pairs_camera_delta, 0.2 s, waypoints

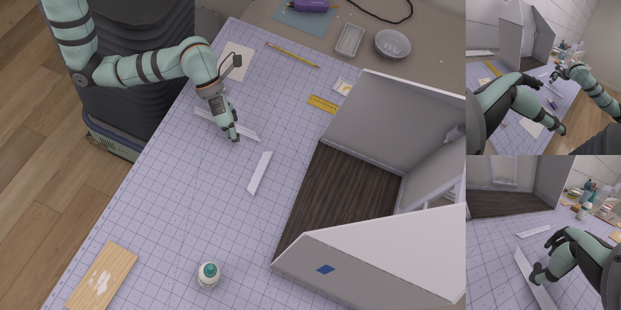R 11 -64 920, 39 36 85, 11 90 -43, 22, tips 14 15 91, 14 63 91, 5 37 62. L 24 -430 923, -77 61 19, -56 -78 28, 81, tips 13 10 103, 18 -89 104, 3 -89 105. Camera 834, 10 -44 -89

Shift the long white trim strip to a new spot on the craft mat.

R: position x=-10 y=-15 z=+8 rotation rx=-0.8 ry=+3.7 rz=+8.1 thumb thumb_x=+1 thumb_y=+0 thumb_z=+0 index index_x=+0 index_y=+0 index_z=+0 middle middle_x=+0 middle_y=+0 middle_z=-1 | L: position x=+0 y=+0 z=+0 rotation rx=+0.0 ry=+0.0 rz=+0.0
